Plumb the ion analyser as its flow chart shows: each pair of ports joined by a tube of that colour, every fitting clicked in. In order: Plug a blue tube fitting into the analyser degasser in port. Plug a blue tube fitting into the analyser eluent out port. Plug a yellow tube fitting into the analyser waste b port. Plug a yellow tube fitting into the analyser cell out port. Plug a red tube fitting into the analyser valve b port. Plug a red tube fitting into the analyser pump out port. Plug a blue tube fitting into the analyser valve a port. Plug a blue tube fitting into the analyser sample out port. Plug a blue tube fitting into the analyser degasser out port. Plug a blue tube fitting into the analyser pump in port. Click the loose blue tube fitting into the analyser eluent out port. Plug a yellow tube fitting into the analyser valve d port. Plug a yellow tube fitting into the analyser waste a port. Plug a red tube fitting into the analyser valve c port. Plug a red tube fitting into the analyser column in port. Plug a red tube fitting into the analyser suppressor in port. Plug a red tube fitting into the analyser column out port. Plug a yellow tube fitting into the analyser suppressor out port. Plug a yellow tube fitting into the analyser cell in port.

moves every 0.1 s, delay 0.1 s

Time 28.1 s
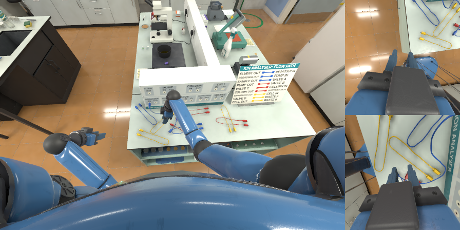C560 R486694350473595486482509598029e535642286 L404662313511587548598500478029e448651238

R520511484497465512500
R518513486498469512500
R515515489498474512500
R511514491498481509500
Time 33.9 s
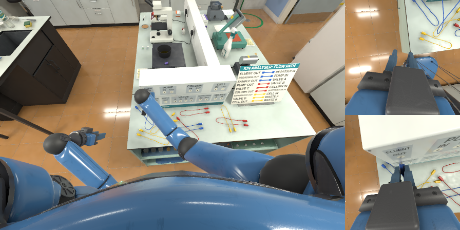C560 R462667379496580560600500508014e518635287 L404662313511587548598500478029e448651238

hold
R500499504499500500500
R500499509498500500500
R500500512499500501500
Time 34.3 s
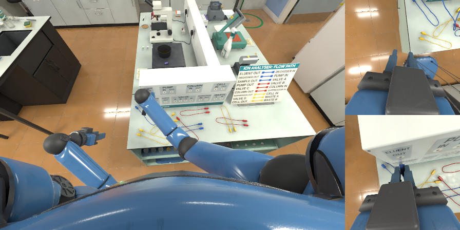C560 R462667381496580559600500508014e517634289 L404662313511587548598500478029e448651238

R499500513501500501500
R499500514499500500500
R499499517498500500500
R499500516503500500500
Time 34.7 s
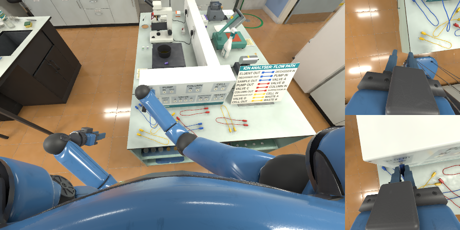C560 R461667385496582557600500507014e516632292 L404662314511587549598500478029e448651239

R499501512510500501500
R499500511508500501500
R500499510501499501500
R500499505498500500500
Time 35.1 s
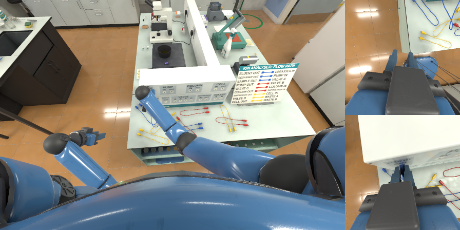C560 R461667387496579561600500507014e516632293 L404662314511587549598500478029e448651239

R501499499499500500500
R501499497
R501499498500500500500
R501499498
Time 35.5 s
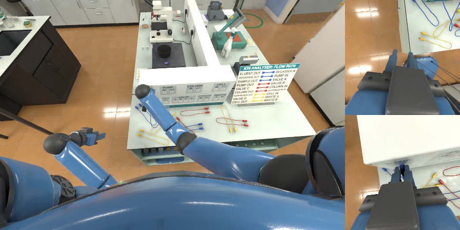C561 R462667384495581559600500508014e517632290 L404662313511587548598500478029e449651237

hold
R501499498500500500514
hold
hold
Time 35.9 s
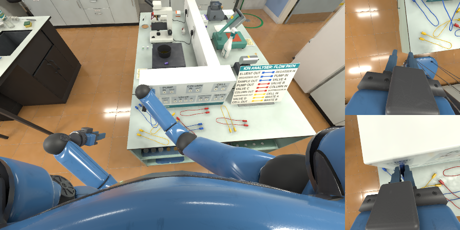C560 R462667385495581559600501508014e517633291 L404662313511587548598500478029e448651237

hold
hold
hold
hold
hold
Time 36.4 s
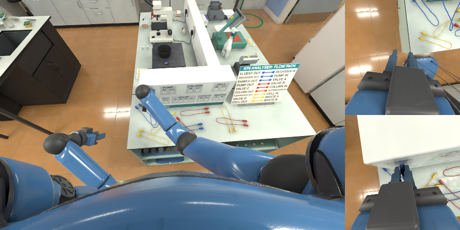C560 R462667385495581559600501508015e517633291 L404662313511587548598500478029e448651237

R500498498
R500491495
R502483490499501500500
R515490486497508501500
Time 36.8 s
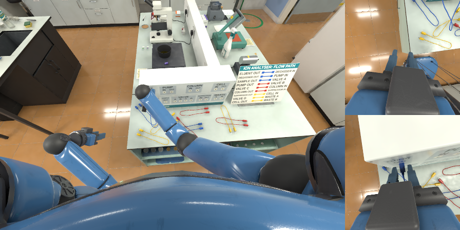C560 R462665384495581559600500508028e516633290 L404662313511587548598500478029e448651238

R529506485493516503503
R538523488491521503500
R542534493491523503500
R542541496492524503500
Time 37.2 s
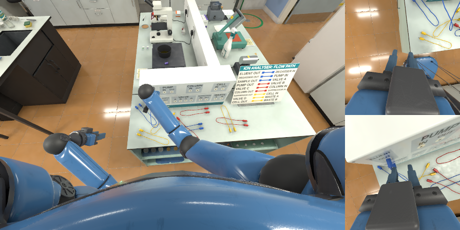C560 R475669378505587550598504483031e522637288 L404662313511587548598500478029e448651238

R540544497492523502500
R537545497493522501500
R534545497494521500500
R528542497496518500500
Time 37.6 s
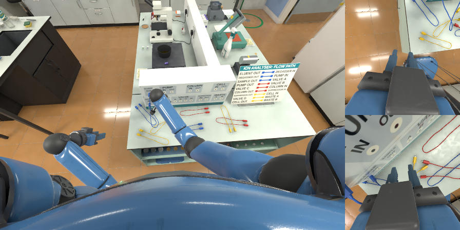C560 R492689376518592536586503449031e526638289 L404662313511587548598500478029e448651238

R522537498497513500500
R514528499498508499500
R507517500499505499500
R503508499500502500500
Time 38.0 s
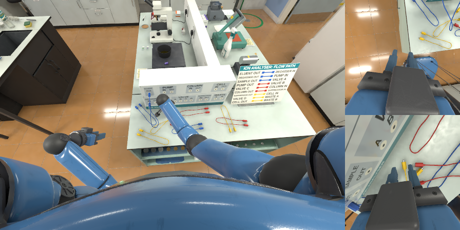C560 R500703376524593528576500435031e527637291 L404662313511587548598500478029e448651238

hold
hold
hold
R500511500
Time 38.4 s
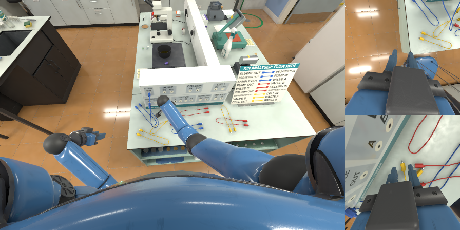C560 R501705376525593528575500434031e527637292 L404662313511587548598500478029e448651238

R500522500500499500500
R500522500
R499516500
R499510500
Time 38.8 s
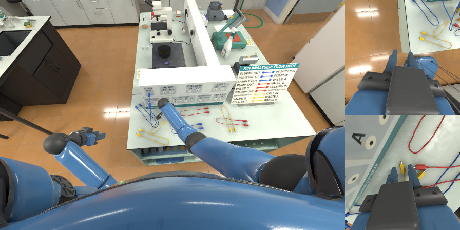C560 R501712375525593528576500435031e526635293 L404662313511587548598500478029e448651238

R500505500
hold
hold
R500499500500500500469
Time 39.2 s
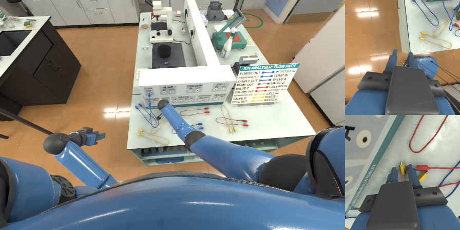C560 R501715376524593528576500435031e525635294 L404662313511587548598500478029e448651238

hold
hold
hold
R500500499
hold
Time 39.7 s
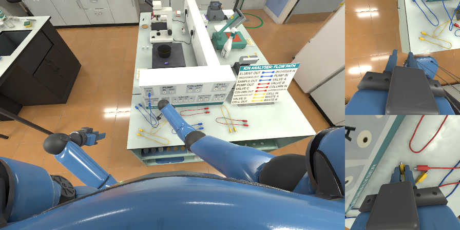C560 R501715376524593528576500435015e526635294 L404662313511587548598500478029e448651238

R500497500
R500485500
R500473500
R500480499
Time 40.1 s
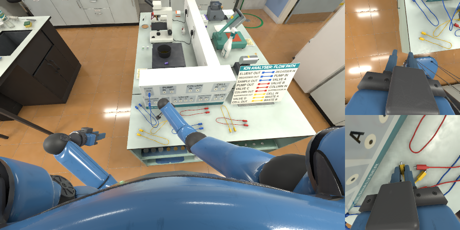C560 R501710375524593528576500435015e526635293 L404662313511587548598500478029e448651238

hold
R501499500
hold
hold
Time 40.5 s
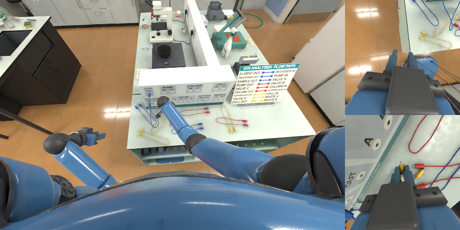C560 R501707376524593528576500435015e527636292 L404662313511587548598500478029e448651238

hold
R500492499502498499500
R500482498505496499500
R501465496509492498500
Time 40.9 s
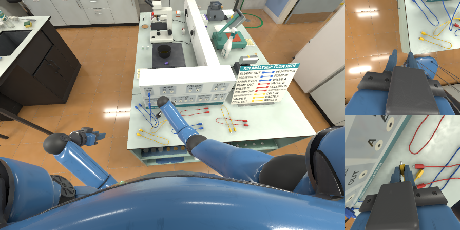C560 R501703375524592532578501437015e528638289 L404662313511587548598500478029e448651238

R502448495513488496500
R502439494515487494500
R502436493515487493500
R502435493515488493500
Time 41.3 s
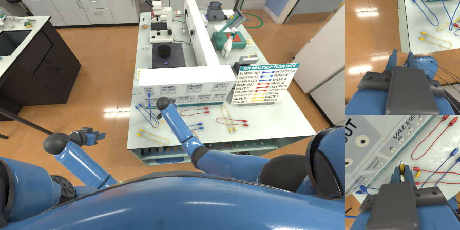C560 R501681373522583552587507452015e532644279 L404662313511587548598500478029e448651238

R502435493515489493500
R502434492515490492500
R502434491514491492500
R503434490514491493500
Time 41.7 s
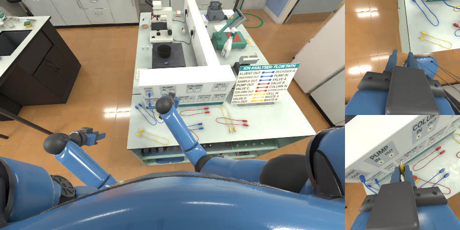C560 R502652369520566572595506469015e536647271 L404662313511587548598500478029e448651238

R504434489514492493500
R507434488513494493500
R508437488512496494500
R507451490508498496500
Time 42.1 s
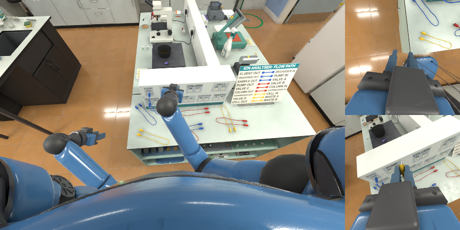C560 R505620363516547587598501481015e535647269 L404662313511587548598500478029e448651238

R504462493504499498500
R501456497502498499500
R501447498
R506453499500501500500
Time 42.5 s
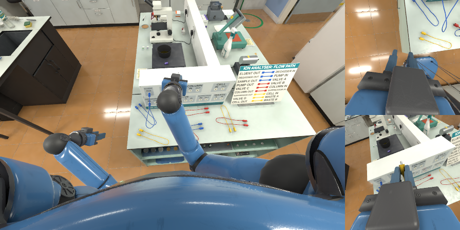C560 R506600361515543589599500484015e526643278 L404662313511587548598500478029e448651238

R513466501500504500500
R518479502500507500500
R523488501501509500500
R528493500502511500500
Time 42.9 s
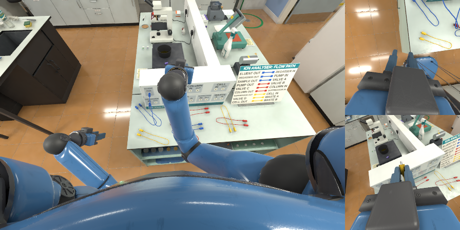C560 R512590361521543588597500476015e521638285 L404662313511587548598500478029e448651238

R532494499502513500500
R537495497502516500500
R543496495503518499500
R548497493503520498500
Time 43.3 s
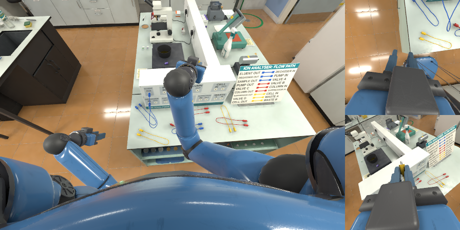C560 R527588361540541582590501456015e523637287 L404662313511587548598500478029e448651238

R551498492504521498500
R550499491504522497500
R548501491504522496500
R544502492504521495500
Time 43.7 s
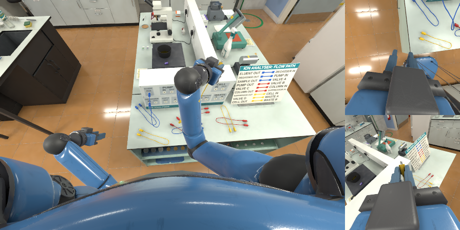C560 R549587357565534568572501430015e528639288 L404662313511587548598500478029e448651238

R539503492503519494500
R535505492503517494500
R532506492503515495500
R529509491502513495500
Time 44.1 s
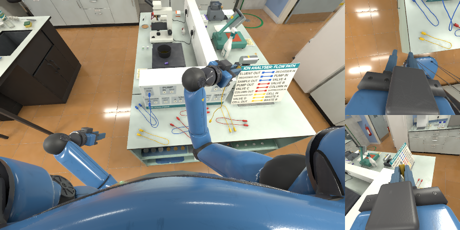C560 R567589354584525548549501413015e535641287 L404662313511587548598500478029e448651238

R525514492502510496500
R519532496502507497500
R513547500502503498500
R507549504500500500500
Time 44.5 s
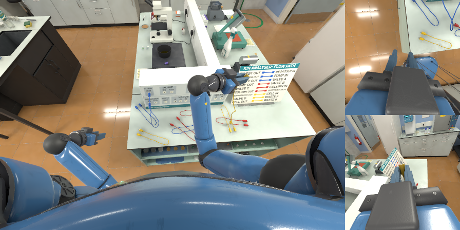C560 R576600352591519537537501407015e541645280 L404662313511587548598500478029e448651238

R503543507498497502500
R503536510494495503500
R505533513489494503500
R509543518481489505500
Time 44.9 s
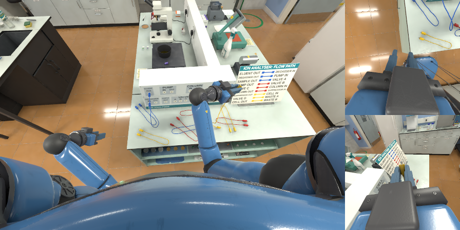C560 R579618355589523540541496409015e546649269 L404662313511587548598500478029e448651238

R513556522474484508500
R514561522472480510500
R513561521472478512500
R513562520474476513500
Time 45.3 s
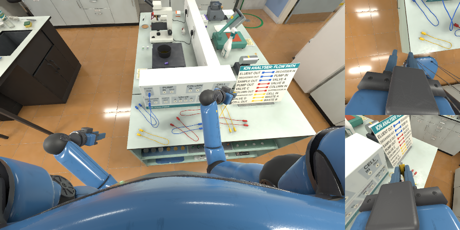C560 R584643364574550546564471429015e550649267 L404662313511587548598500478029e448651238

R511558518479476513500
R506535510488484509500
hold
R499499500
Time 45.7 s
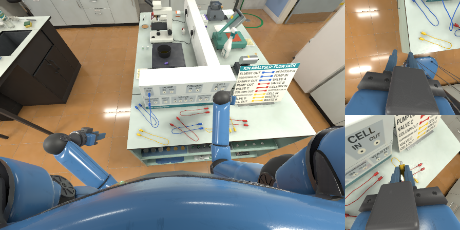C560 R588662370552571548584468457015e553649268 L404662313511587548598500478029e448651238

R499498500500500500500
R500503502499498501500
R505526509492489507500
R509550517487480514500
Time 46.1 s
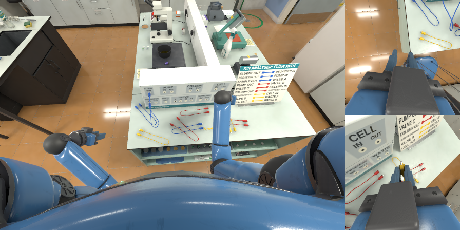C560 R588664371548573548587468461015e554649268 L404662313511587548598500478029e449651238

R510557522487477518500
R509553524489477519500
R506542526492481517500
R503531526495486513500
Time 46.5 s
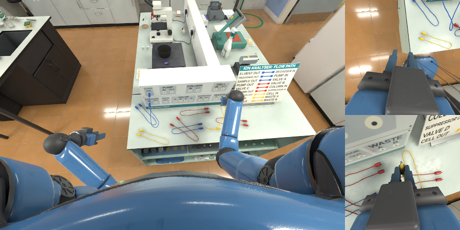C560 R592690382508591542600491500015e563644282 L404662313511587548598500478029e448651238

R501518521498492508500
R500508515499496504500
R500502508
hold
